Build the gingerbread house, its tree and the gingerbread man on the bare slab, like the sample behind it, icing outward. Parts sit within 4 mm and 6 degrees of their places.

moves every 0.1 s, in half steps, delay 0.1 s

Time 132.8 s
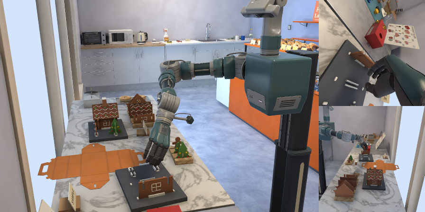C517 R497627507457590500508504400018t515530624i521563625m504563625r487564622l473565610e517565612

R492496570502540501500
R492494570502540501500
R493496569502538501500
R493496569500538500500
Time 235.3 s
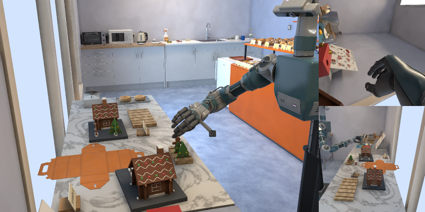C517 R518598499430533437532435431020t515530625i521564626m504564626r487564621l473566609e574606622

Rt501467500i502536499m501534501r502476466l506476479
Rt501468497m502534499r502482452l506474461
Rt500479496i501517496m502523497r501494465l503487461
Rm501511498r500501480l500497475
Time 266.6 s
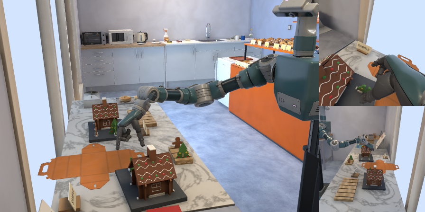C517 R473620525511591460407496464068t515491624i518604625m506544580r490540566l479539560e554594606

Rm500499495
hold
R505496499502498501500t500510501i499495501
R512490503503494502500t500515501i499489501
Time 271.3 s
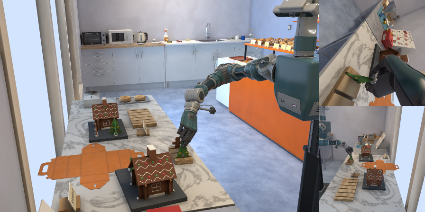C517 R527634557457590492511497401005t515532624i515561626m506543574r490540566l479539560e590576649

Rt500504500i501495500
Rt500503500i501495500
Rt500503500i500495500
Rt499503501i500495500
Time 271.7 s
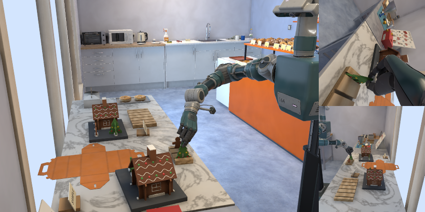C517 R527634557457590492511497401000t515536624i517556626m506543574r490540566l479539560e590576649

Rt499500500i500498499
Rt501504498i501494497m500500499r500500499l500500499
Rt502509496i502490495m500500497r500500497l501500497
R503498499t502512495i502490495
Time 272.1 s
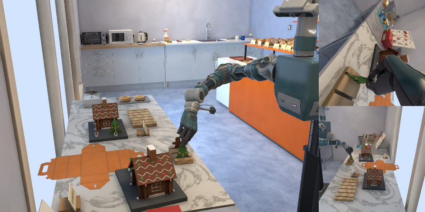C517 R527633557457590492511497401000t515535624i516553626m506543574r490540566l479539559e590576649

R504488498t501512496m500500497r500500497
R502476497m500500497r500500497l501500497
R501468498t501510497m500500497
R503466499m500500497r500500497
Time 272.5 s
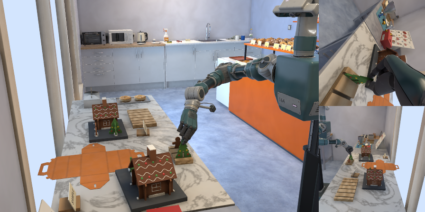C517 R527630557457590492511497401000t515537623i517553625m506544570r491540562l479539555e590575649

R503470499m500500497r499500497l500500498
R502476497
R502486497498500499500m500500497r500501497l500501498
hold
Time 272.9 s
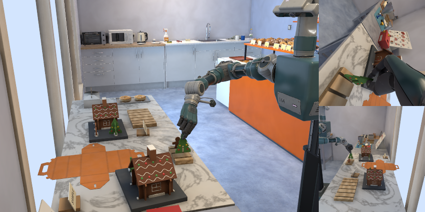C517 R527625557457590492511497401000t515537624i517553625m506544567r490540559l479539553e590573650

Rm500500497r500501498l500501499
hold
R502496497
R500484496m500501499r500501499l500501499
R494470491
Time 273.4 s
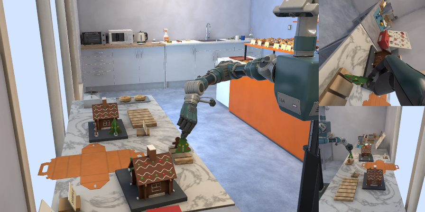C517 R527624557458590492511496401000t515537624i517553625m506544564r490541557l479540552e590573650

R478458482499498502500
R458450472499496502500r499502499l500501500
R435454461500494500500e438534455
R421462449498494499500e426538441
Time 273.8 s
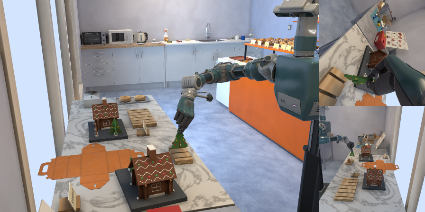C517 R522616554457590490513496401000t515537624i517553625m506545563r490542556l478541551e585576647

R414470445500492500500e422536429
R414476445499492502500e425530424
R413484443499492502500e429522420
R414490445497492501500e433514417
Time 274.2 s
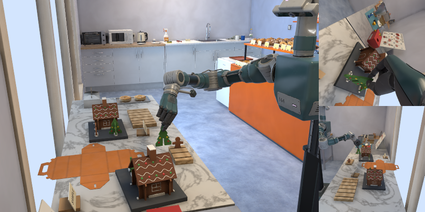C517 R503610543458590487519495402000t515537624i517553625m506545563r490543556l478542551e568584632

R416494446497492501500
R419500448499494502500
R431504456499494502500
R445508464
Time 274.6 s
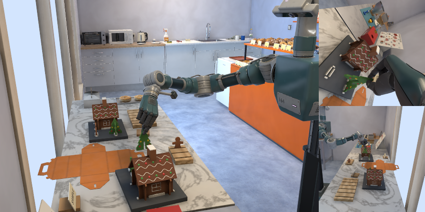C517 R483609530460590483525493403000t515537623i517553625m506545563r490543556l478542551e552585610

R463510475500498500500
R479510485500498500500
R492506493
R499502497501500503500
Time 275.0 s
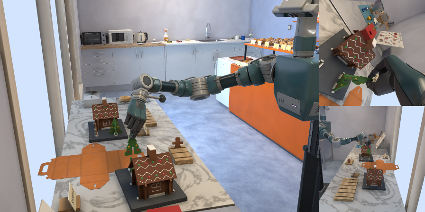C517 R475611525461590482527493404000t515537623i517553625m506545563r490543556l478542551e549585604

hold
hold
R501502498
R501506498
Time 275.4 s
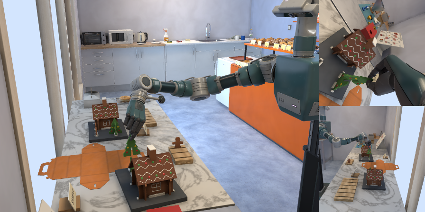C517 R475611525460590482527493404000t515537623i517553625m506545563r490543556l478542551e549585603

R501512498
R503516499t502511497i501491497
R504522498
R504526498
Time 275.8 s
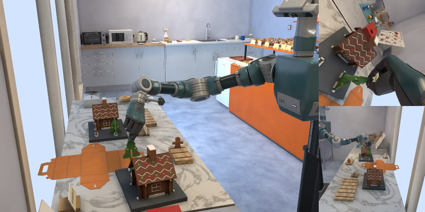C517 R474614525460590482527493404000t515537624i516553625m506545563r490543556l478542551e550586603

R503528499
R503526499t502509497i502489496
R503516499
hold
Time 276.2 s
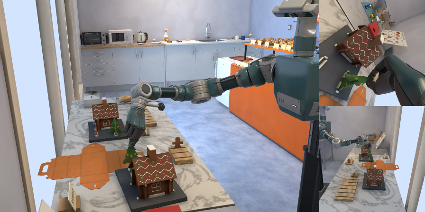C517 R474620525460590482527493404000t515538624i516554626m506545563r490543556l478542551e551589603

hold
hold
hold
R503500499500496500500
R502504501498492499500
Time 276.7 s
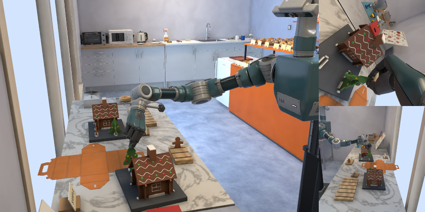C517 R474621525460590482527493404000t516538624i516554626m506545563r490543556l478542551e551589602

R502506501
R503506499
R504506498
R504506498
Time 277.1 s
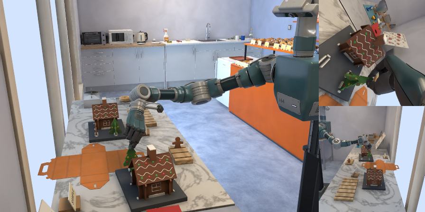C517 R474622526461590480530492405000t516538624i516554626m506545563r490543556l478542551e551590602

hold
hold
hold
R503508499500498500500
R504518500
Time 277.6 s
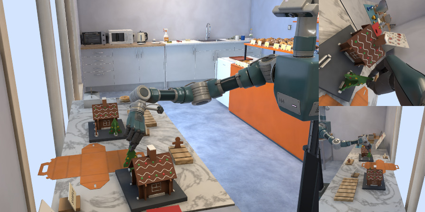C517 R474623526461590480530492405000t516538624i516554626m506545563r490543556l478542551e551590602

R504524500
R503522499
R503522499
R503520499497498501500e502504497
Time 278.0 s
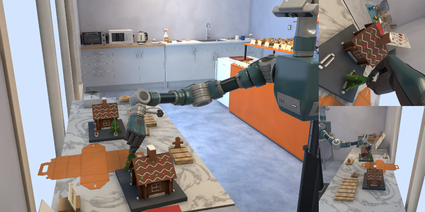C517 R474628526461590480531492405000t516538624i516554626m506545563r490543556l478542551e552593601

R503512499
R503504499500500500500
hold
hold
